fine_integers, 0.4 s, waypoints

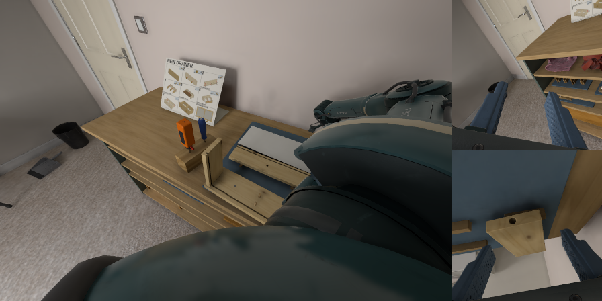R 126 -770 69, -62 -34 -71, 47 -88 1, 78. L 412 296 195, 92 -37 -13, -36 -66 -66, 45. Base. Head -40 46. Camera 92 -52 546, 53 -45 -72, -64 -77 0
12604,-76967,6903,26621,6587,-10853,7766,41192,29621,19503,-18727,11693,-18984,4479,0,0,0,-6960,8025

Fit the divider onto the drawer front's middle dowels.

6292,-79200,6218,26575,6610,-10996,7766,41158,29609,19522,-18722,11693,-18987,4479,-1,0,0,-6953,8022
